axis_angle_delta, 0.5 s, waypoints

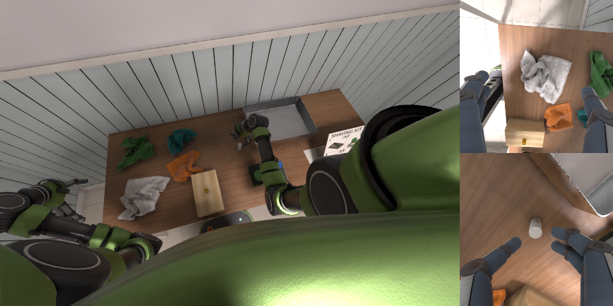R 525 -224 98, 0 0 -100, -71 -71 0, 42, tips 0 -30 145, 12 29 147, -12 29 147. L 369 489 289, 0 0 -100, 100 -8 0, 126, tips 0 75 145, 12 -74 147, -12 -74 147. Base. Camera 91 -18 935, 41 -13 -90, -31 -95 0

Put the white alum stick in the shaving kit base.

right position: 0.1 0.2 -1.9; rotation: -0.39 0.92 0.00 0.1; gripper: 4.2; thumb: 0.0 0.0 0.0; index: 0.0 0.0 0.0; middle: 0.0 0.0 0.0
left position: 0.0 0.0 0.0
base: 0.0 0.0 0.0
